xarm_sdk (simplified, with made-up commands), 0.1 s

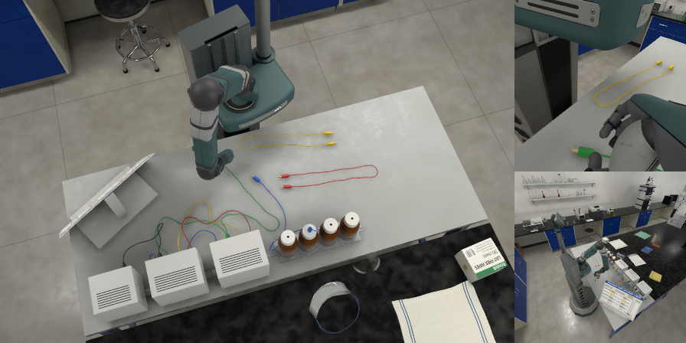R 155 -168 61, -46 -18 -87, -1 98 -20, 13, tips 17 27 107, 18 67 108, 6 43 74. Base. Camera 1039 -443 1943, -37 18 -91, 51 86 -3
arm.set_servo_cartesian([154.6, -168.4, 60.5, -167.3, -27.2, 174.6])
arm.set_gripper_position(116)
arm.move_thumb(17.2, 26.9, 106.6)
arm.move_index(17.7, 66.6, 108.1)
arm.move_middle(6.5, 43.5, 74.3)
base.move(0.0, 0.0, 0.0)

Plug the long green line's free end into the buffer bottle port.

arm.set_servo_cartesian([142.6, -161.0, 40.5, -177.0, -22.4, 187.7])
arm.set_gripper_position(117)
arm.move_thumb(17.2, 27.2, 106.7)
arm.move_index(18.1, 66.1, 108.1)
arm.move_middle(6.5, 43.5, 73.8)
base.move(0.1, 0.0, 0.0)
